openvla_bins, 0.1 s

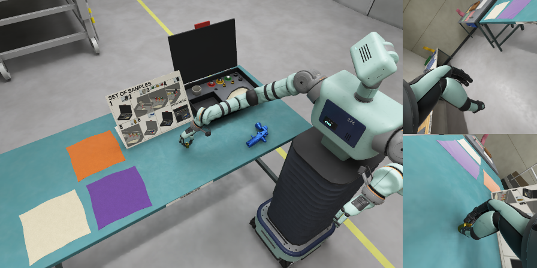R -75 54 1490, 0 67 74, -97 18 -16, 11, tips 13 28 104, 17 50 105, 3 52 105. L 469 276 925, 0 66 75, 85 -39 34, 50, tips 13 -8 105, 18 -71 105, 4 -71 105. Base. Camera 1180, 0 -66 -75

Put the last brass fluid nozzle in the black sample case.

131 122 123 128 128 128 0 128 128 128 128 128 128 128 128 128 128 128 128 128 128 128 158 128 128 128 128 128 128 128 128 128 128 128 128
